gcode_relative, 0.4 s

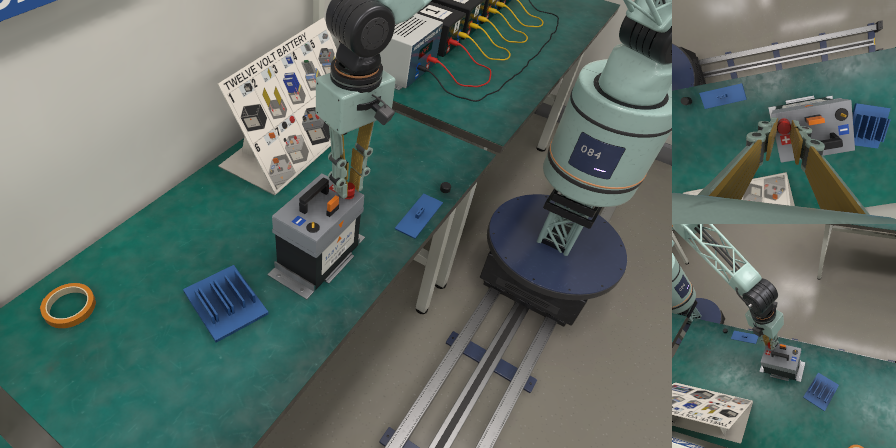R 879 -365 200, 0 0 -100, 95 -32 0, 26. Base. Camera 1580 75 932, -58 -38 -72, -58 81 3

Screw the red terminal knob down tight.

G91 G1 X-0.4 Y0.0 Z-0.1 A0.0 B0.0 C-35.3 S22.0
